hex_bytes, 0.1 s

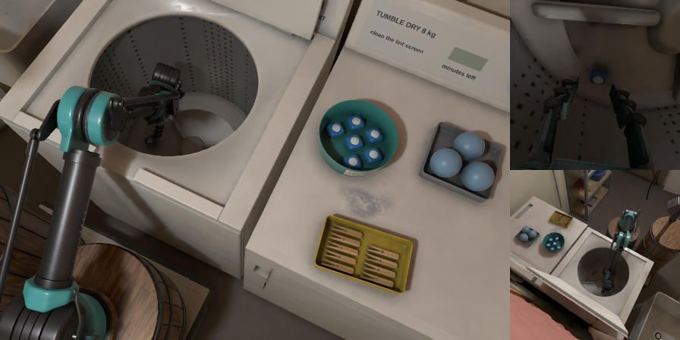R -317 1333 680, -31 93 -21, 44 -5 -89, 52. Camera 1410, 3 93 37, 100 -3 0

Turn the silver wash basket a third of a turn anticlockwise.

7FD80F8347FA8007F38CF
